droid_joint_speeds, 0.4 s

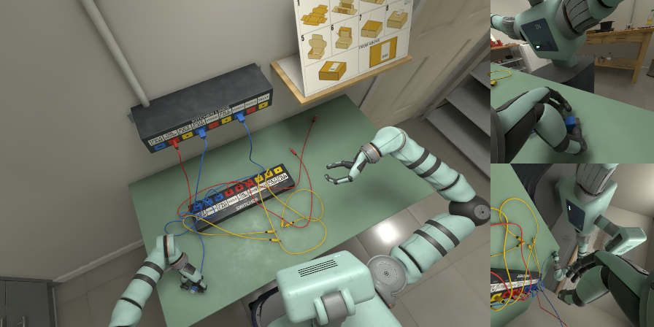R joints 99 109 -62 107 -33 87 15, 463 -248 1074, 56 67 -50, -77 64 0, 23, tips 12 21 105, 18 57 105, 3 57 105. L joints 105 87 -102 108 -83 119 62, 355 323 821, -51 36 -78, 57 82 0, 19, tips 12 -17 91, 14 -62 92, 5 -36 58. Torso joints 104. Base. Camera 256 128 1806, 43 -17 -88, -43 -90 -3

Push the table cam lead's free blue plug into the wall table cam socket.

[0.00, 0.00, 0.00, 0.00, 0.00, 0.00, 0.00, 0.71, 0.000, 0.000, 0.000, 0.000, 0.000, 0.000, 0.000, 0.000, 0.000, 0.03, 0.01, 0.02, 0.00, 0.00, 0.05, 0.00, 0.76, 0.000, 0.000, 0.000, 0.002, 0.002, -0.001, 0.000, -0.001, 0.009, 0.000, 0.000, 0.000, 0.000]
